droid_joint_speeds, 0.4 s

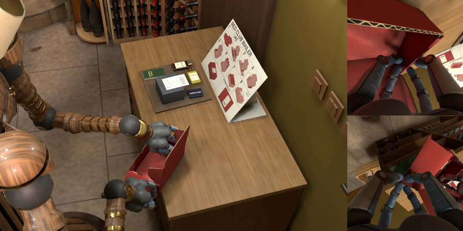R joints 85 49 -137 140 14 -74 50, 424 -103 855, 42 27 -87, 83 28 49, 22, tips 0 -21 178, 14 -2 175, -16 21 178, -20 -1 178. L joints 79 18 -114 120 -8 -77 -38, 634 78 863, 68 -5 -73, -12 98 -17, 26, tips 0 27 182, 25 1 181, 9 -19 178, -20 0 179. Torso joints 411. Base. Camera 225 -901 2329, 24 60 -77, 93 -38 0

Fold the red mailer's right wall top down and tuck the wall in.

[-0.17, -0.14, 0.23, -0.17, 0.15, -0.03, -0.09, 0.89, 0.000, 0.000, 0.000, 0.010, 0.002, 0.005, 0.015, 0.001, 0.001, 0.002, -0.007, 0.001, -0.01, -0.02, 0.03, -0.01, 0.00, 0.00, -0.02, 0.94, 0.000, -0.014, -0.007, -0.009, -0.004, -0.004, -0.010, -0.003, 0.002, 0.000, 0.000, 0.000, -0.002, -0.001, -0.001, -0.002]
